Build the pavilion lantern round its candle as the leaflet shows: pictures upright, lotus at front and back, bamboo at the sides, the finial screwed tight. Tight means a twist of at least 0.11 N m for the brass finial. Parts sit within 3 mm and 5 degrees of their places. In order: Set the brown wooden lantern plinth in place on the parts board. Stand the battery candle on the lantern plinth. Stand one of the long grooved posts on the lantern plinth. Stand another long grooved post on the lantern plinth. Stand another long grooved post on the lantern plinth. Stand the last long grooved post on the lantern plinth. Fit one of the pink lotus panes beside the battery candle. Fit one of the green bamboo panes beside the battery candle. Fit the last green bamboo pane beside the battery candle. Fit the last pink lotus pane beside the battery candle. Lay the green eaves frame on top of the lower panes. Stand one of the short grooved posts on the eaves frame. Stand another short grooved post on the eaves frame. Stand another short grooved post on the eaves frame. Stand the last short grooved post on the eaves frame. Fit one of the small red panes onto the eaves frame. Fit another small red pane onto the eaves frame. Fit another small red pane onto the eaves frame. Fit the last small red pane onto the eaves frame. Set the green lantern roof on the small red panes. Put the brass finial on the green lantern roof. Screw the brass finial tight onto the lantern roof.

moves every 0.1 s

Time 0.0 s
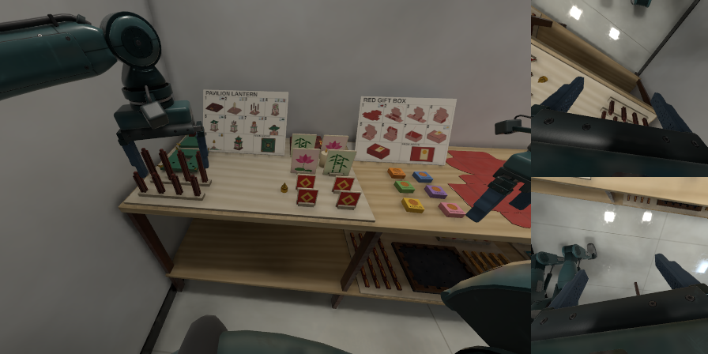C539 R612573316499600499597501526110e626515242 L451559332499600500403499474110e400515279

hold
R500497500 L500497500
R500491500e500491500 L500491500e500491500
R500482500e500482500 L500482500e500482500
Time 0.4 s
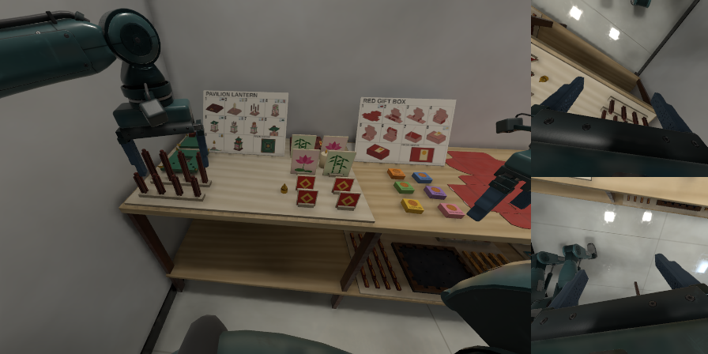C539 R612573316499600499597501526110e625516242 L451559332499600500403499474110e400516279

R500476500e500477500 L500476500e500477500
R500473500e500478500 L500473500e501476500
R500476500e500478500 L500475500e501477500
R500479500e500478500 L500478500e500478500
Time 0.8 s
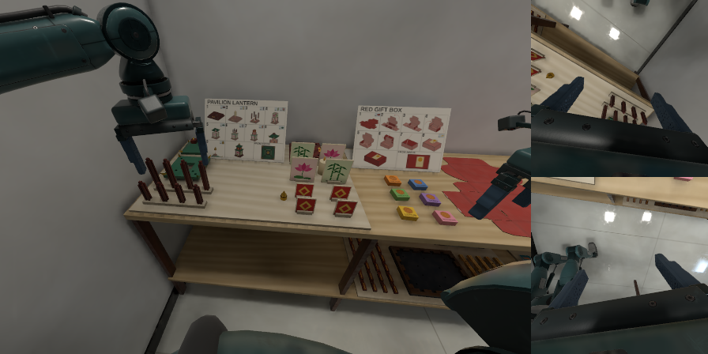C539 R612571316499600500597501526110e625516242 L451557332499600500403499474110e400515279

R500484500e500479500 L500484500e499481500
R500491500e500485500 L500492500e499487500
hold
hold
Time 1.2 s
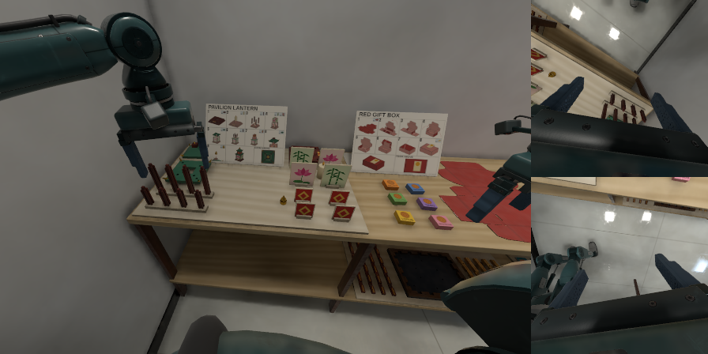C539 R612573316499600499597501526110e625515242 L451559332499600500403499474110e400514279

hold
hold
hold
L500501500
L502504500
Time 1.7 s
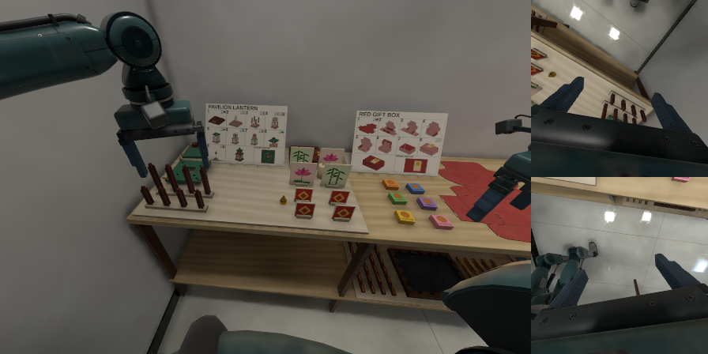C539 R612573316499600499597501526110e625515242 L451559332499600500403499474110e400514279

L504510501499501499500
L508516501498501497500
L511522500498501496500e501519508
L514528499497501496500e501524509
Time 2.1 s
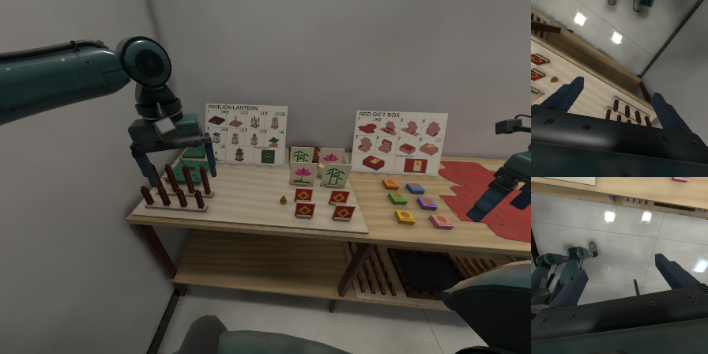C539 R612573316499600499597501526110e625515242 L455567332503600498403503475110e400519281

L517533498497502495500e502526509
L521537497496502494500e503531509
L524541494496501493500e503536508
L526544492495501492500e503539506
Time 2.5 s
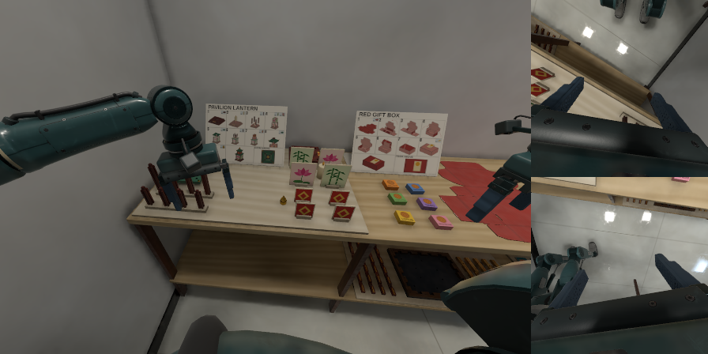C539 R612573316499600499597501526110e625515242 L464584330512599492403510477110e401532285

Re500501500 L530547488495501490500e505543505
L534548485495501489500e507545503
L536547481494500489500e509550500
L538545477494500488500e510552496
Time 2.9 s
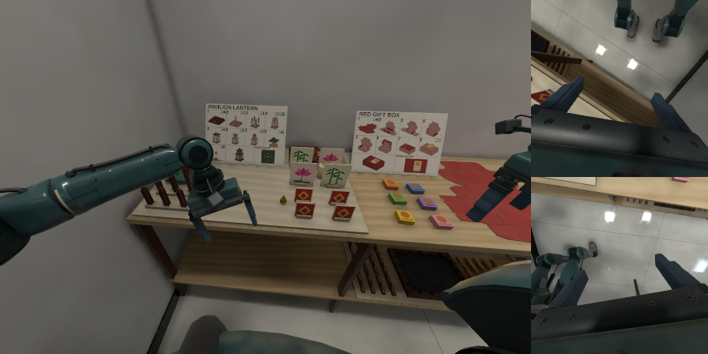C539 R612573316499600499597501526110e625515242 L479604323528595483406523477110e404552286

L540545473494499487500e510552492
L541542470493497486500e511551488
L542537469492496486500e513551483
L543534466492496485500e514551479
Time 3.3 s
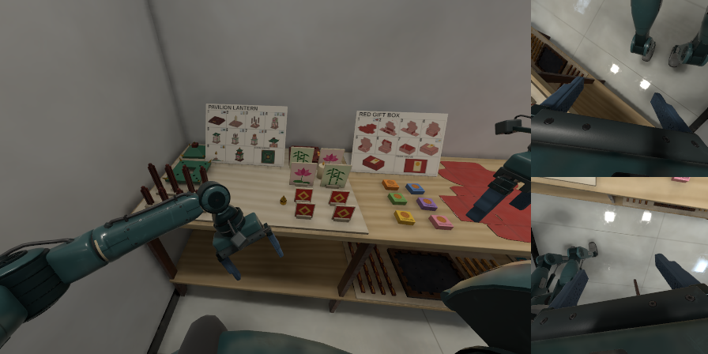C539 R612573316499600499597501526110e625515242 L497621310547585475413539470110e410574281

L543530465493495485500e515550475
L541524465493494486500e516546472
L540519465492493487500e517542469
L538516466491493487500e518539467
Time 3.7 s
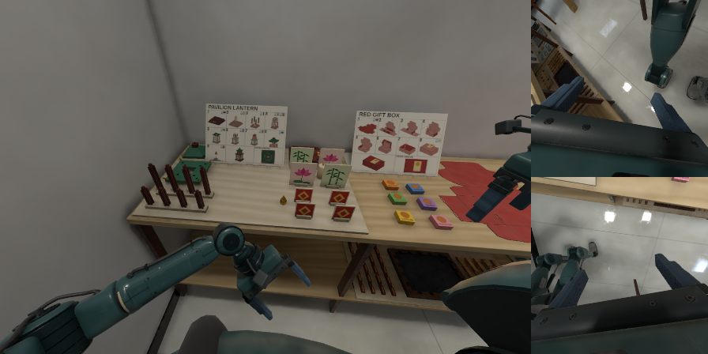C539 R612573316499600499597501526110e625515242 L515631295565570471426552457110e417594270

L535512469492492487500e517535466
L533509471492492488500e516531465
L529506473492492490500e516526466
L526503476492492491500e515522466
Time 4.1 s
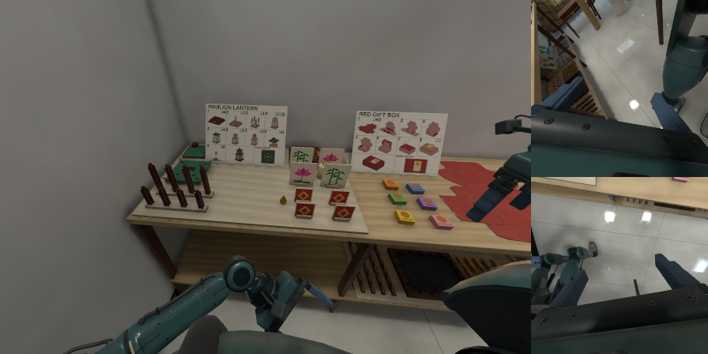C539 R612573316499600499597501526110e625515242 L528635283579555472441557443110e424607255

L523502479493492492500e514518468
L520501482494492493500e513515471
L516500485494493494500e511512474
L513500487495494495500e510509477
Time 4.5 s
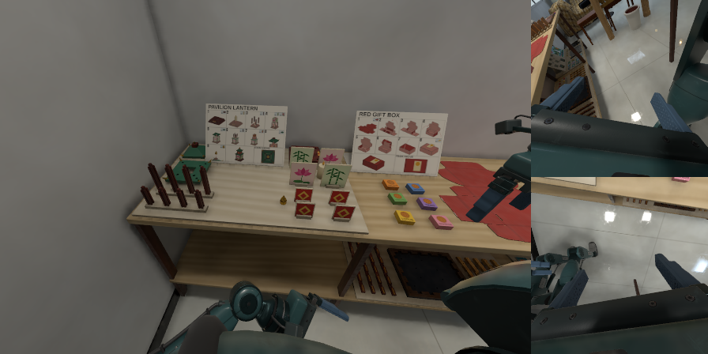C539 R612573316499600499597501526110e625515242 L536635276587544477453556432110e430613243

L511500490496496496500e508506482
L508499493497497497500e506505486
L505499496498497498500
hold
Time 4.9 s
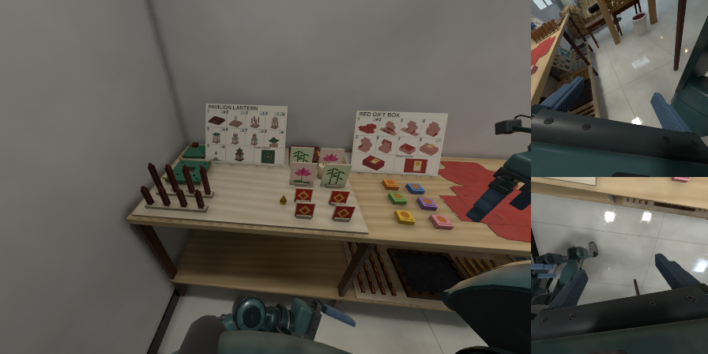C539 R612573316499600499597501526110e625515242 L540634273590539479459556428110e433615237

hold
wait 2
R503501502500499500500
R510503505501498500500e503508502
R519507509502496501500e505514503
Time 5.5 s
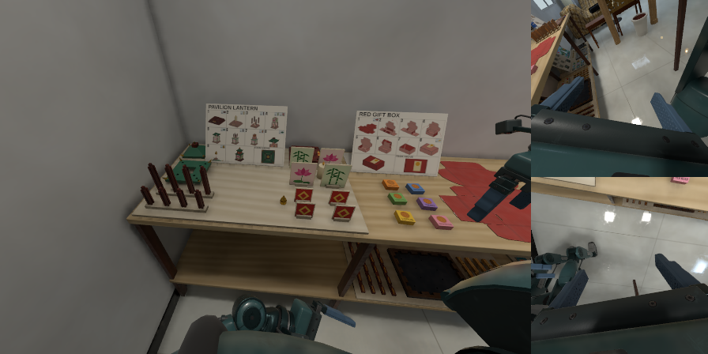C539 R613574317500600500596500527110e626516243 L539634273590539479459556428110e433616236

R527510511502494501500e506519504
R533514513502492500500e506522508
R538517515502490499500e506525511
R541521516501488498500e506528515
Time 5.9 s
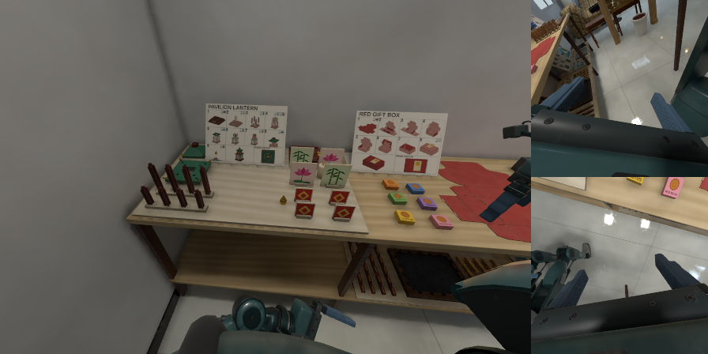C539 R627579323498600503592500538110e629525246 L539634273590539479459555428110e433616236

R542524516499486497500e505529521
R542526515497485495500e503526525
R541524514495484494500e501523526
R538520512494483494500e499518527
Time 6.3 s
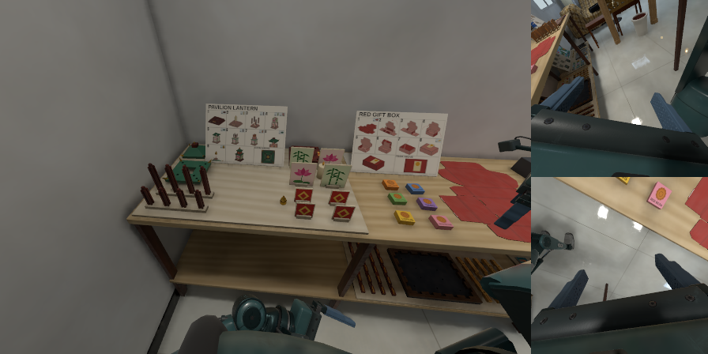C539 R644590330503600499582498558110e630537256 L539635273590539479459555428110e432616236

R535516510493483493500e498513526
R532511508493484493500e496510525 Le500502501
R529504507493486493500e495505524
R526500505493488494500e495501521
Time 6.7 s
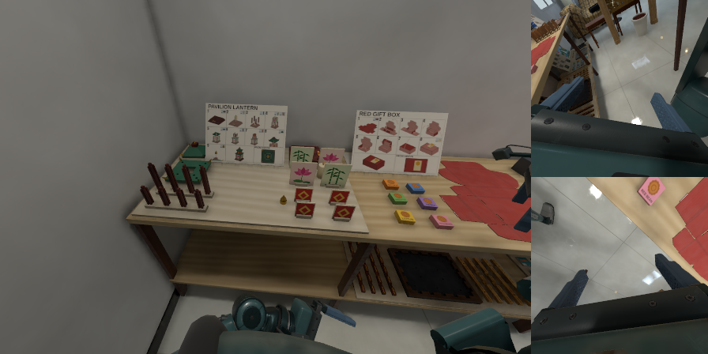C539 R658594334514599491566498575110e628540267 L539634273590539479459555428110e432615237

R521498502493490495500
R515496501495493496500
R509497501497496497500
R504498500499498498500
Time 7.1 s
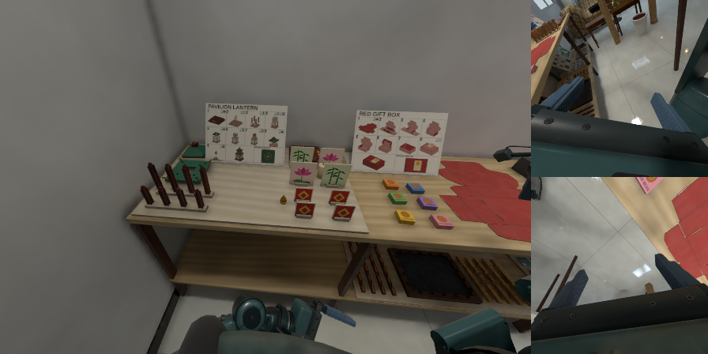C539 R665592334520597485557500582110e627540272 L539634273590539479459555428110e432615237

hold
R500500500
hold
hold
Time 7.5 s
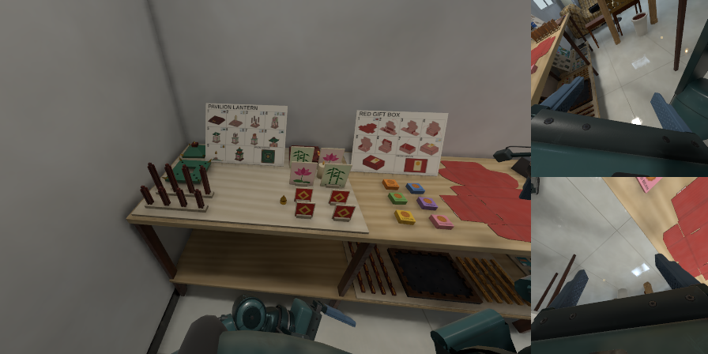C539 R666592334521597486556500583110e627540272 L539634273590539479459555428110e432615237

B504500504
B513500512
B524500523
B536501534
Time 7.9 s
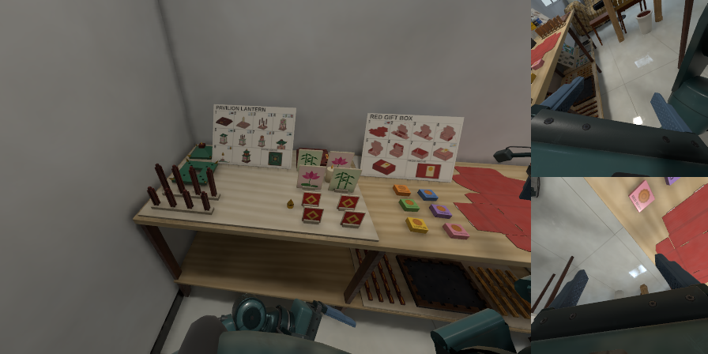C538 R665592335521597486556500583110e628540269 L539634273590539479459556428110e433616236

B546501544
B555502552
B560502557
L500500500 B565503561
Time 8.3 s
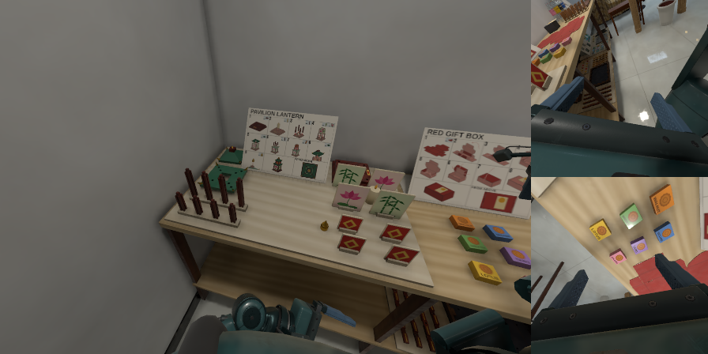C539 R665592335521597486556500583110e628540266 L539634273590539479459555428110e433615235

B567503564
B567503564
B564503562
B559502557
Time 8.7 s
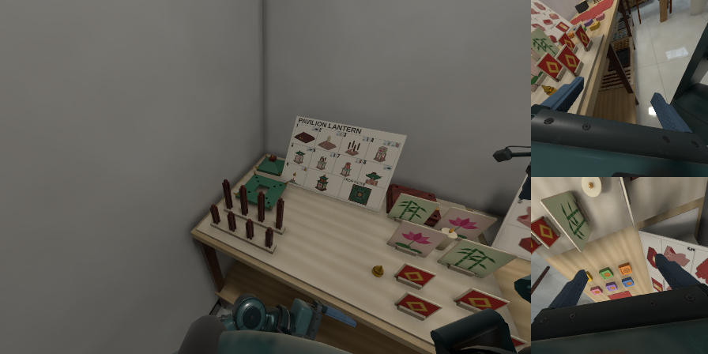C539 R665592334521597485556500583110e628540266 L539634272590539479459555428110e434615234

B552502550
B545501543
B535501534
B524500523
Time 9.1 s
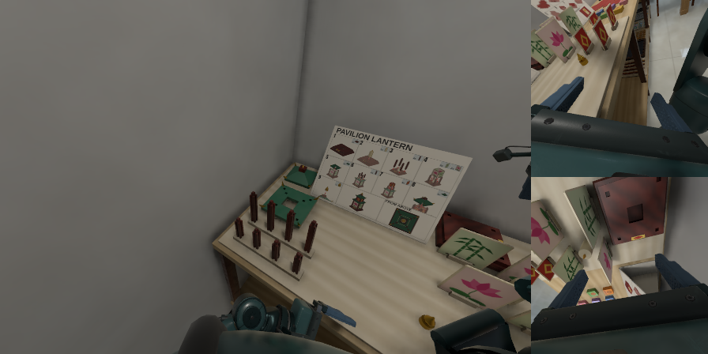C539 R665592334521597485556500583110e628540269 L540634272590539479459555428110e433615235

B512500512
hold
hold
hold
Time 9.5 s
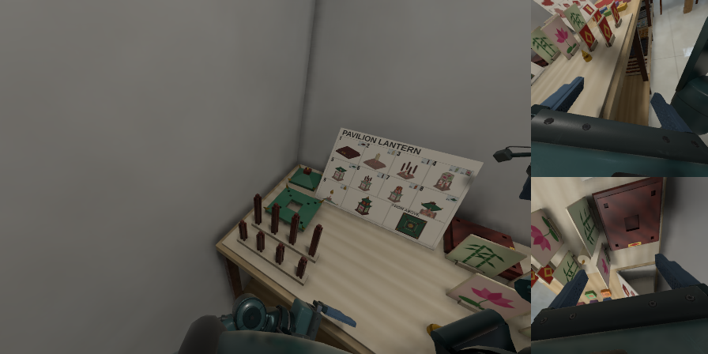C538 R666592334521597486556500583110e626540273 L539634273590539479459556428110e432616237

hold
R500502500500500500495
R500509499
R501518499500500500490
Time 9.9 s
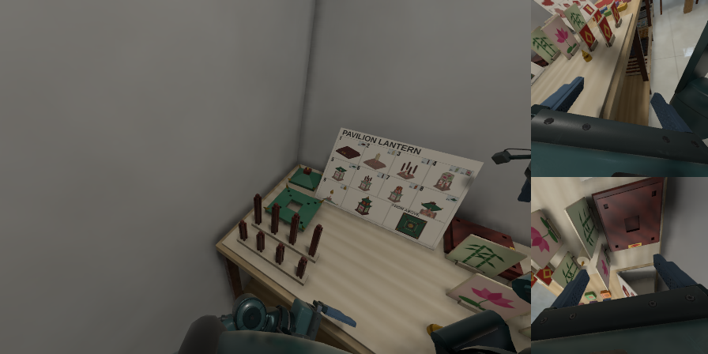C539 R665595334521597486556500583101e627540272 L540634273590539479459556428110e432615237

R501532500
R501542500500500500491
R501547499
R501548499500500500492
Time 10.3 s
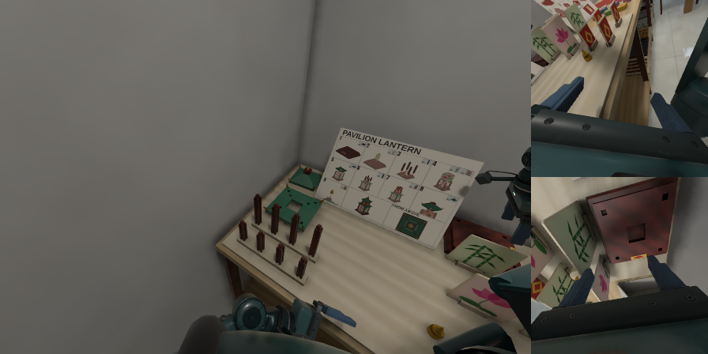C539 R666613334521597485556500583083e626542274 L539634273590539479459555428110e432615237

R500547499
R500544500501500500495
R500538500
R501528500
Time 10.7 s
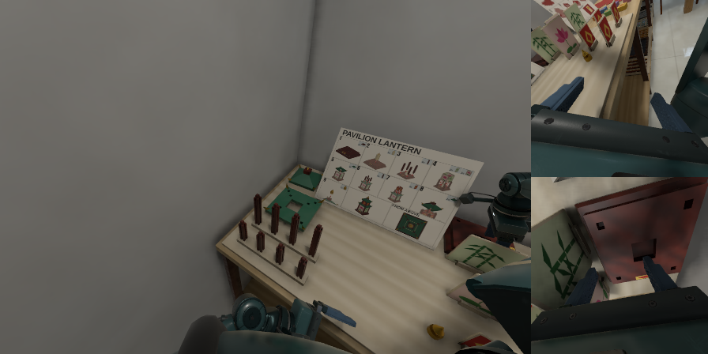C539 R666631333521597486557500582075e624545280 L539634273590539479459555428110e432615237

R500515499
R500505500
R500500500
hold
R500502500500500500494
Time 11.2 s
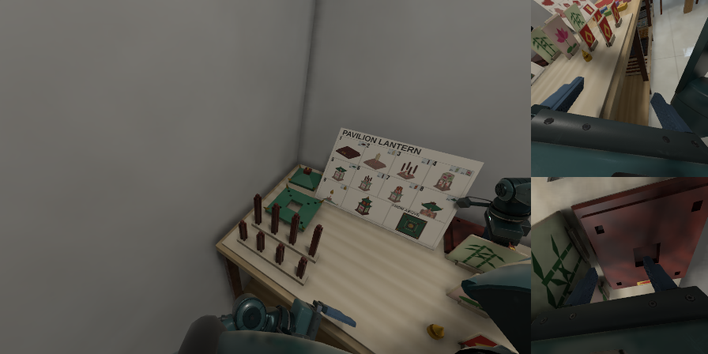C539 R666633333521597486557500582075e623547281 L539634273590539479459555428110e432615237

R500511499
R500520498499500499500
R500516499
hold
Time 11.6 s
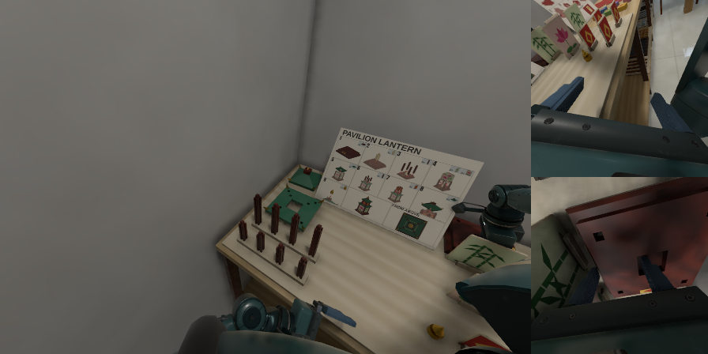C539 R666639333522596485557500582069e621549284 L539634273590539479459555428110e432615236

hold
R501500499500500500475
hold
R500500500
